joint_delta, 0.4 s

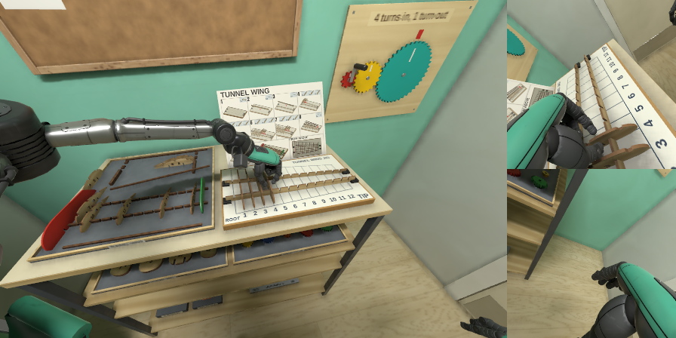R joints 84 111 -125 122 -164 17 -117, 301 -432 711, 0 0 -100, 100 0 0, 96, tips 15 -12 123, 21 106 124, 4 106 125, -13 107 122, -28 104 102. L joints 113 50 -113 102 106 -36 -14, 537 93 914, 4 -6 -100, -52 85 -7, 5, tips 15 -33 124, 15 -61 125, 6 -44 73, -10 -42 65, -22 -40 58. Torso joints 219. Base. Head 15 30. Camera 155 24 1280, 74 23 -63, 26 -96 -4

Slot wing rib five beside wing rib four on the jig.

R500500500501500501500500t500500500i500500500r500500500 L563563500551456464606499t500500500i500500500m500501501r500501501l501501501 B500500500
